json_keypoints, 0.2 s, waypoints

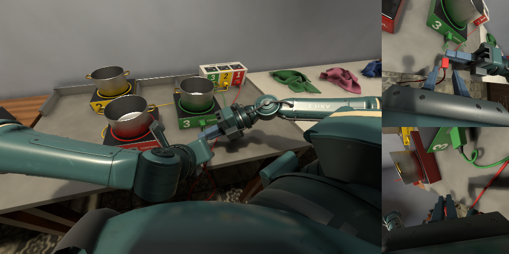R 338 -236 77, 37 77 -53, -23 -47 -85, 7. L 289 -186 104, 39 -64 -66, -37 -76 53, 34. Base. Head -31 46. Camera 98 -42 442, 59 -36 -72, -52 -85 0
{"right": {"points": [293.6, -327.7, 140.6, 341.2, -229.5, 88.9, 334.9, -242.1, 66.0]}, "left": {"points": [241.9, -109.0, 183.2, 279.2, -206.8, 118.7, 299.0, -165.7, 90.2]}, "base": [0.0, 0.0, 0.000], "head": [-0.549, 0.801]}

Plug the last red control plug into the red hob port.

{"right": {"points": [293.6, -327.7, 140.6, 340.4, -231.1, 86.0, 335.7, -240.5, 69.0]}, "left": {"points": [255.5, -133.8, 169.4, 297.5, -227.4, 101.5, 313.3, -184.4, 73.3]}, "base": [0.3, -0.1, 0.000], "head": [-0.546, 0.801]}
